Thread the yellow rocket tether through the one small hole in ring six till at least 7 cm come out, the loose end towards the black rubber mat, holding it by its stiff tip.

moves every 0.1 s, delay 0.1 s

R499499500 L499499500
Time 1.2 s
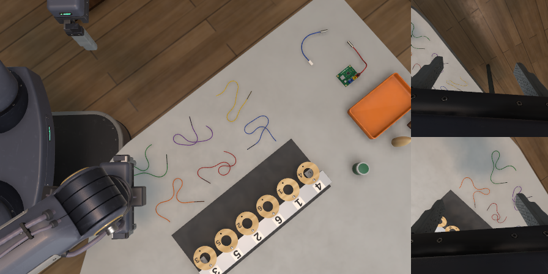C581 R461671247500600500497500600110e400594202 L445650329500600500497500600110e369591346

R501501502501502499500 L501501499500499500500
R504503505504505498491 L505505498500498500491
R510506510508511497500 L513511496500495500500
R516510516513517496492 L521516494500492500492
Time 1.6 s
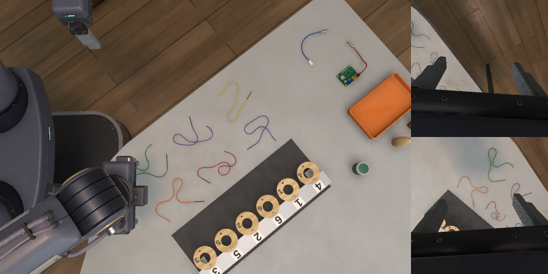C581 R463672249502600505505495600101e400594201 L448652328500600500494500600101e371591346

R522514522517523495500 L528522492500489500500
R525515525520528494491 L534526491500487499491
R528515525523532495500 L537529489500486499500
R529514523524533496491 L538530489500486499491
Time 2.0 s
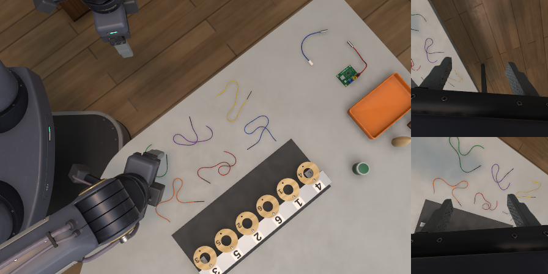C581 R472678258513596525535472589084e402595201 L459662325500600500479500598084e382592343

R530513520525534497500 L538530489500486500500
R530513518525535498492 L538530490500486500491
R529512514525534499500 L537529490500486499500
R529512510526535499491 L538530490500486499491
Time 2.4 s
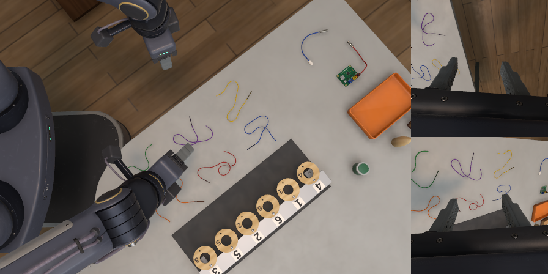C581 R485684266534582545568445548067e406597202 L476674321499600500459500591066e399596338

R529511505527534499500 L538529490500486499500
R528511502528534499491 L538530490500486499491
R528511497528534500500 L539530489500486499500
R526511494527533499492 L538530490500486499491
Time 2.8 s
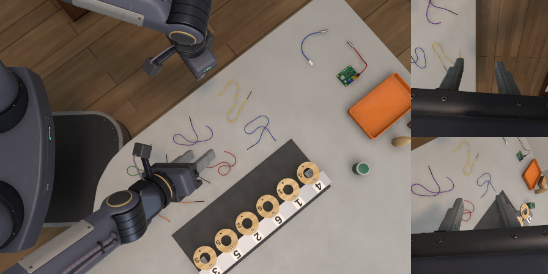C581 R497689268558563551578438489049e414602200 L492687317500600500442500581048e416605332

R525511490528533498500e531533480 L538530489500486499500
R523510486528532497491e531537482 L538530490500486499491
R521509484528531496500 L538530490500486499500
R519509480527530494492 L538529490500486499493
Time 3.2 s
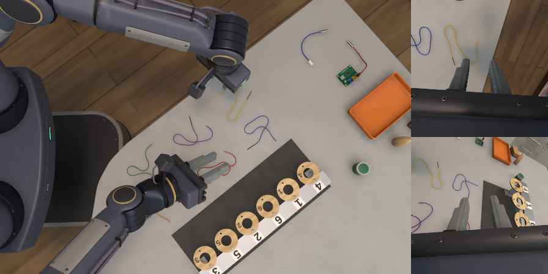C581 R507694264581544539558453433032e426614192 L508700312500600500426500568030e431619325

R515509478526528492500 L534529490500487500500
R512510475526527490493 L531530492500488500500
R509509476524525489500 L523529494500491499500
R506507477521522489500 L515526496500494499500
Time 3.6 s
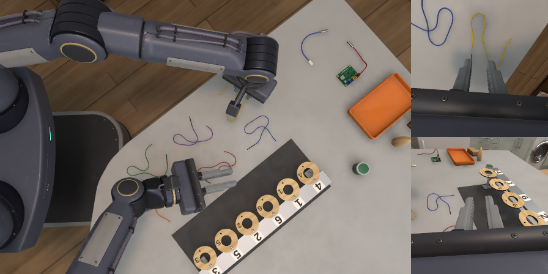C581 R514698254596523516521480404017e437633187 L522712309499600500415499553023e444641318

R503505482515517491500 L507519498500497499500
R501503488509511494500 L502512499500499499497
R500501494505506496500 L500505500500500499497
R499500498502502498497 L498502501
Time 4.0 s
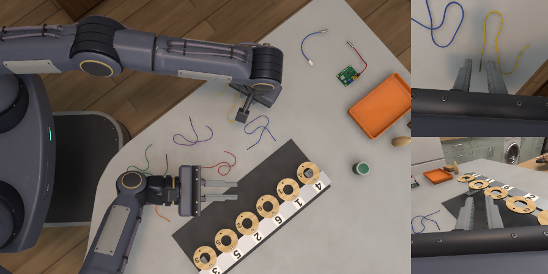C581 R515700248599511499499499400017e443646187 L526720308500600500413500550022e448653315

L498500501
hold
hold
L498499500
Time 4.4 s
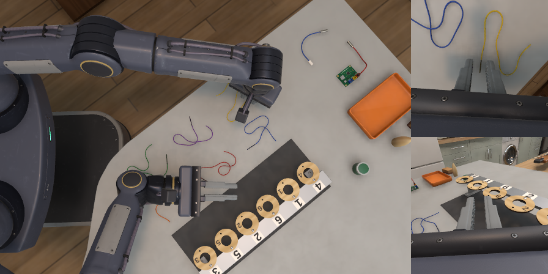C581 R515700247599510498498500400014e444647187 L526720308500600500413500550020e448654315

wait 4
L497499500
R499498500 L496498500
hold
hold
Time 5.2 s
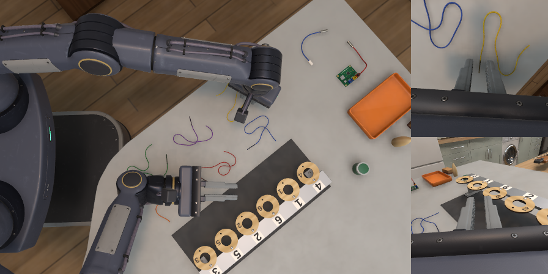C581 R515700247599510498498500400014e444647187 L525720308500600500413500550020e447652315

hold
L498502501
L498504502500500500496
L499508503
L498511502500500500495
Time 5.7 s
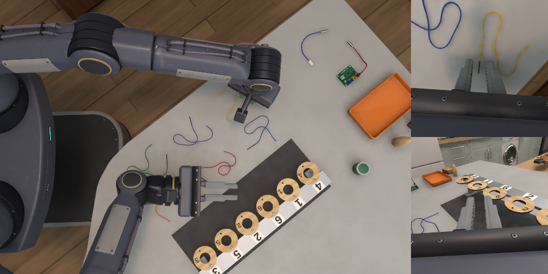C581 R515700247599510498498500400014e443647187 L525721308500600500413500550020e448653316

L498511502
L498508501
L499506501
L498503500
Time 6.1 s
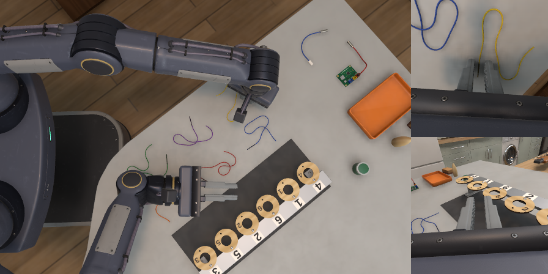C581 R515700247599510498498500400014e443647187 L525725309500600500413500550015e448654316

hold
hold
L498503500500500500495
hold
hold
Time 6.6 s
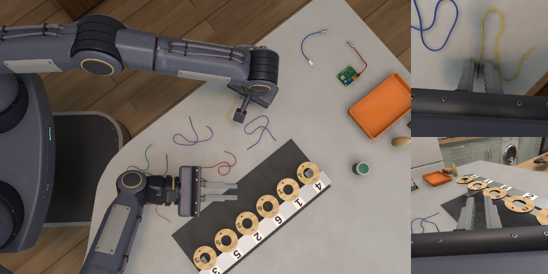C581 R515700247599510498498500400014e443647187 L525726309500600500413500550015e448654316

L499503500500500500497
hold
L499503500500500500497
L499502500
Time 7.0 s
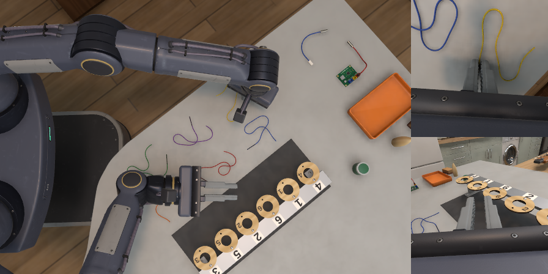C581 R515700247599510498498500400014e444647187 L525726309500600500413500550004e448655316

L498498500
L498492500
L498482500
L498475500
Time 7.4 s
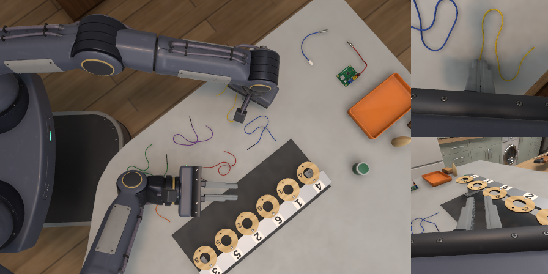C581 R515700247599510498498500400014e443647187 L525725309500600500413500550000e448654316

L498478500
L498485501
L499491500
hold
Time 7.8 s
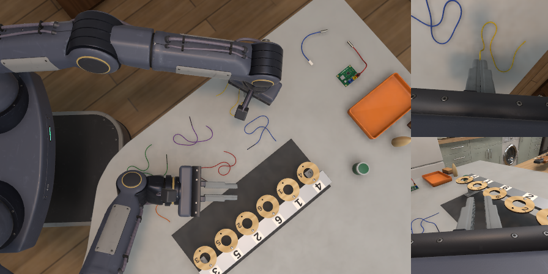C581 R515700247599510498498500400014e443647187 L525717309500600500413500550000e447651316

L498500500
hold
hold
L498499500
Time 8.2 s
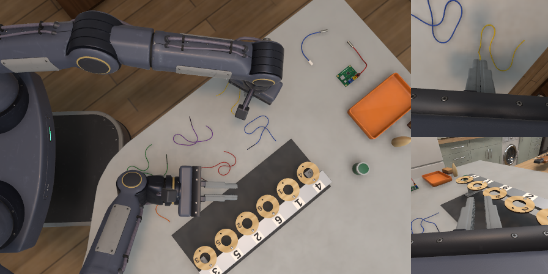C581 R515700247599510498498500400014e443647187 L525716309500600500413500550000e447651316

hold
hold
hold
hold
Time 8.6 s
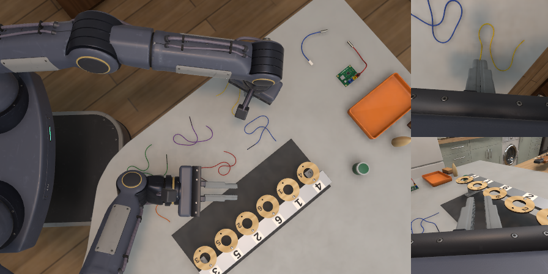C581 R515700247599510498498500400014e443647187 L525716309500600500413500550000e447651316

hold
hold
hold
hold
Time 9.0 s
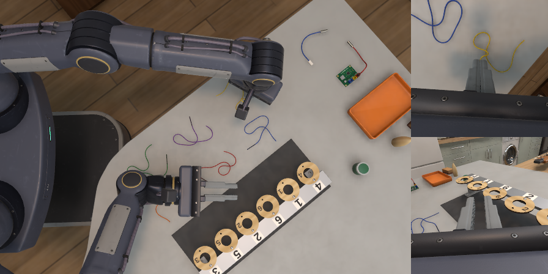C581 R515700247599510498498500400014e443647187 L525716309500600500413500550000e447651316

hold
hold
hold
hold
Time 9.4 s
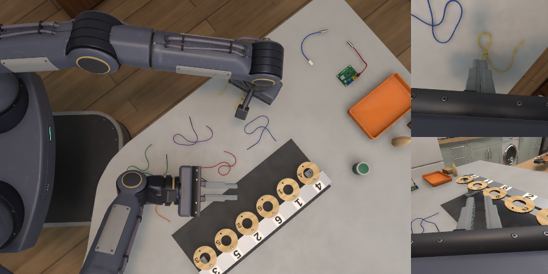C581 R515700247599510498498500400014e443647187 L525716309500600500413500550000e447651316

hold
hold
hold
hold
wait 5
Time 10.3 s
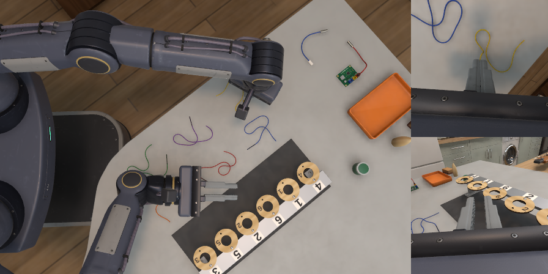C581 R515700247599510498498500400014e443647187 L525716309500600500413500550000e447651316

hold
hold
hold
hold
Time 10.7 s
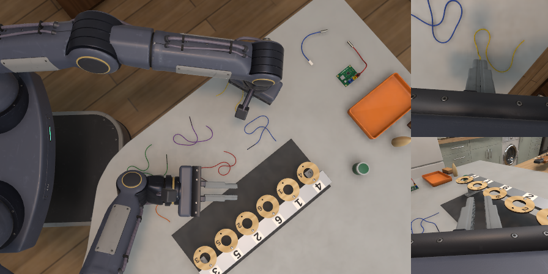C581 R515700247599510498498500400014e443647187 L525716309500600500413500550000e447651316

hold
hold
hold
hold
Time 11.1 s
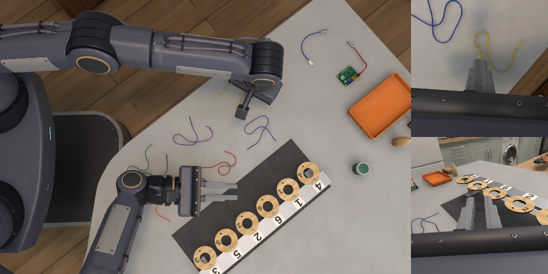C581 R515700247599510498498500400014e443647187 L525716309500600500413500550000e447651316

hold
hold
R502502500 L499497497498501497500
R505506499 L499494493494501493500
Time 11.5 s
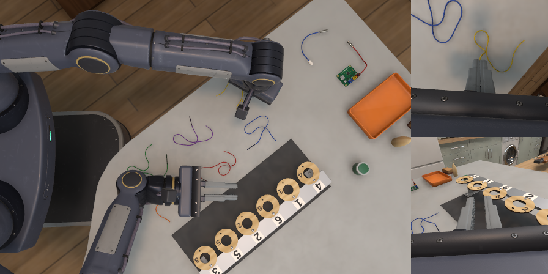C581 R515700247599510498498500400014e443647187 L525716309500600500413500550000e447651316

R509513498 L499487485488501487500
R513519497 L500483478483502483500
R518520496 L500479471477502480500
R521519495 L500479468471502480500
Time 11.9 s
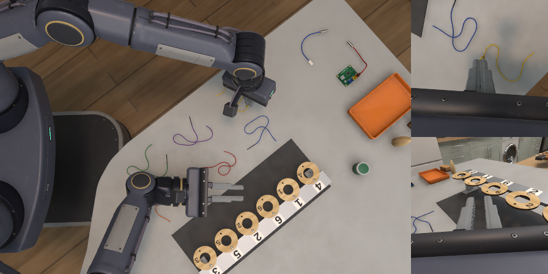C581 R520706246599510498498500400014e445651188 L526711301519596481417526550000e441634323

R521513495 L500479467467502483500
R519507495e503506505 L500481466465502487500
R517503496 L501483466463502493500
R514500496 L501485466462502498500
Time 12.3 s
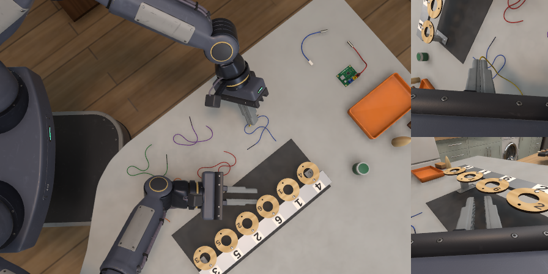C581 R529711244599510498498500400014e446657189 L526703287537572441428562530000e435628341

R510500496 L501487467462502504500
R506499498 L501488467463502509500
L501491467465502514500
R500499500 L501493467467502519500
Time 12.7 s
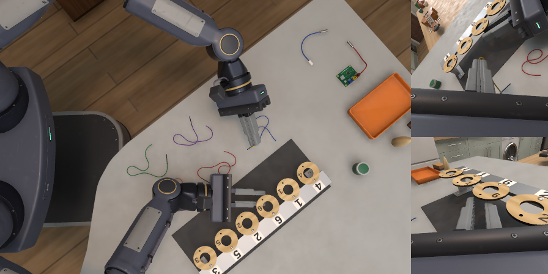C581 R533712243599510498498500400014e447657190 L527698273532535412423564498000e439647352

L500495466471502524500
L500496466475503527500
L501498468480503527500
L502500469485502526500
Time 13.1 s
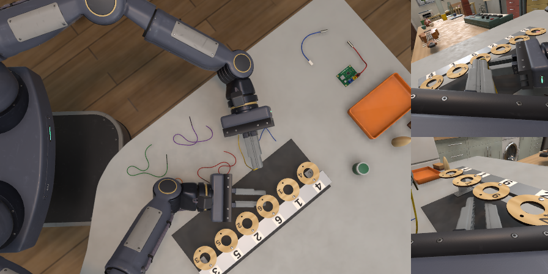C581 R533712243599510498498500400014e447657190 L527696259521508403406529482000e445664345

L502502472490501520500
L503503474494501514500
L505504479
L505505483500500502500
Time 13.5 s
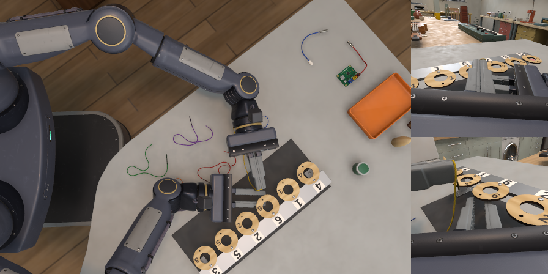C581 R533712243599510498498500400014e447657190 L529697248518500402402501482000e448672333

L503504489
L501501494
L500500498
hold
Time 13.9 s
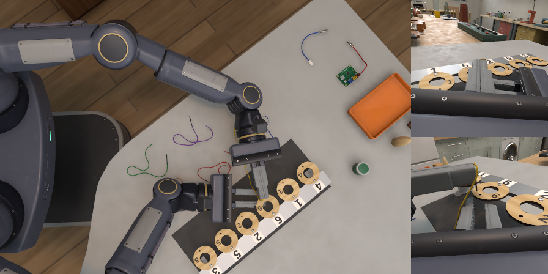C581 R533712243599510498498500400014e447657190 L531699243518500402402500482000e449675326

hold
L499499500
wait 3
L498500500
L498501499
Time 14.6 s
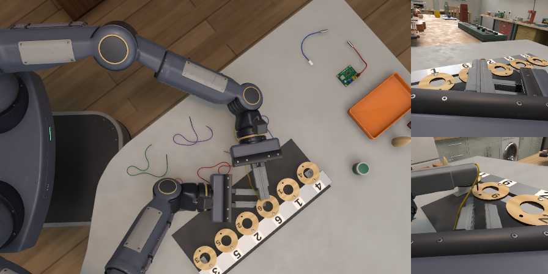C581 R533712243599510498498500400014e447657190 L531699243518501402402500482000e449675325

R499499499 L499503499
L499503499
R499498499 L498503499
L498503500
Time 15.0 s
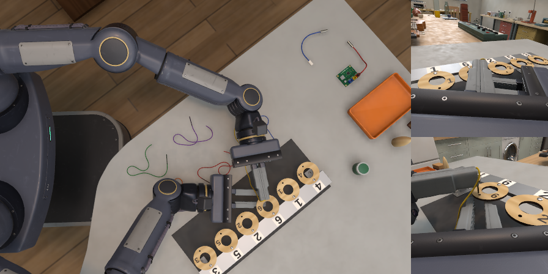C581 R533712243599510498498500400014e447657189 L531700243519501402402500481000e449677324

L498505500
L498506501
L498506500
L499505501
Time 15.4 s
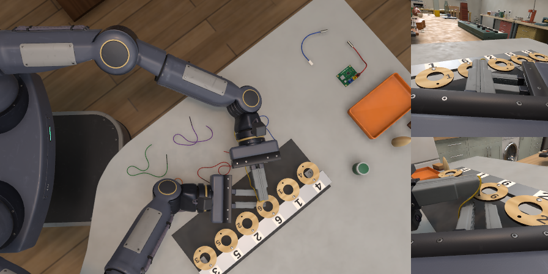C581 R533711243599510498498500400014e447657189 L531703243519500402402500482000e449679323

L498504500
hold
R499499500
hold
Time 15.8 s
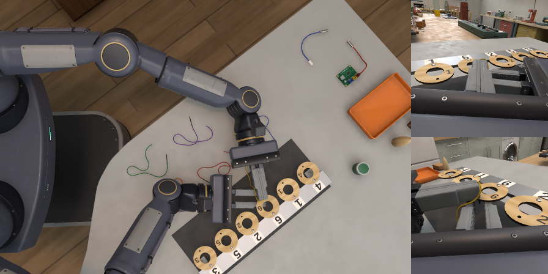C581 R533711243599510498498500400014e447657189 L531704243519500402402500481000e449680323

hold
R499499500500500500496
hold
R499499500500500500496 L498500500500500500500
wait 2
R500499500500500500497
hold
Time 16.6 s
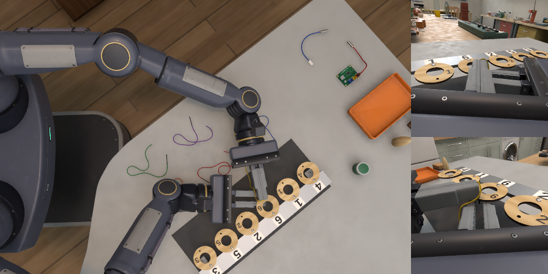C581 R533711243599510498498500400010e447657189 L531704243519500402402500481000e449680323

hold
R499499500500500500497
hold
L498500500500500500515
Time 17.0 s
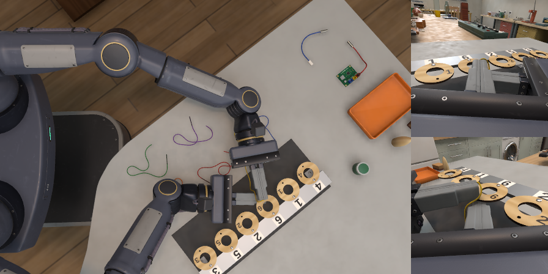C581 R533711243599511498498500400000e447657189 L531704243519500402402500481000e449680323

hold
hold
hold
hold
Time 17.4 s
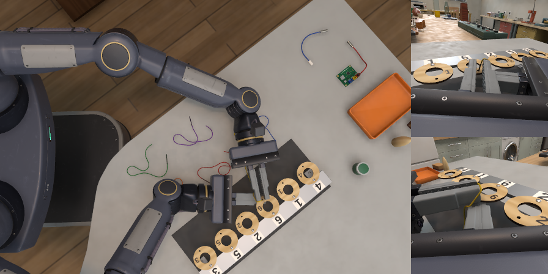C581 R533711243599510498498500400000e446657189 L531704242519500402402500481014e449680323

hold
R499501500500500501500 L500499502
R499503500500500503500 L499499503
R498506501500500505500 L499497507
